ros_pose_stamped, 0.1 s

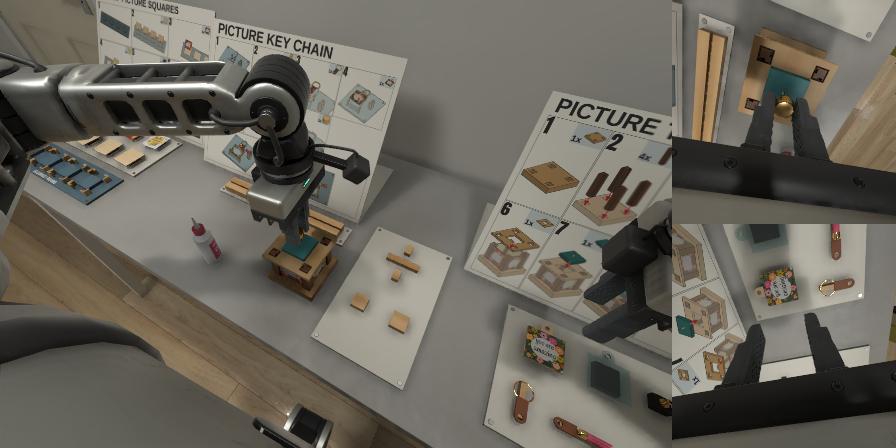R 360 -175 141, 0 1 -100, -100 8 0, 40. L 341 204 108, 0 0 -100, -100 -3 0, 18. Base. Head 25 50. Camera 110 32 461, 58 27 -77, 42 -91 0
right_pose: {position: {x: 0.3601, y: -0.1752, z: 0.1411}, orientation: {x: -0.679, y: 0.734, z: 0.002, w: 0.002}}
right_gripper: {position: 0.0401}
left_pose: {position: {x: 0.3411, y: 0.2044, z: 0.1075}, orientation: {x: -0.716, y: 0.698, z: -0.001, w: 0.000}}
left_gripper: {position: 0.0184}
base: {forward: 0.0000, left: 0.0000, turn_left: 0.000}
head: {pan: 0.436, tilt: 0.874}

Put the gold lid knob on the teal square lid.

right_pose: {position: {x: 0.3602, y: -0.1753, z: 0.1408}, orientation: {x: -0.679, y: 0.734, z: 0.002, w: 0.002}}
left_pose: {position: {x: 0.3415, y: 0.2035, z: 0.1033}, orientation: {x: -0.716, y: 0.698, z: -0.001, w: 0.000}}
left_gripper: {position: 0.0127}
head: {pan: 0.435, tilt: 0.874}
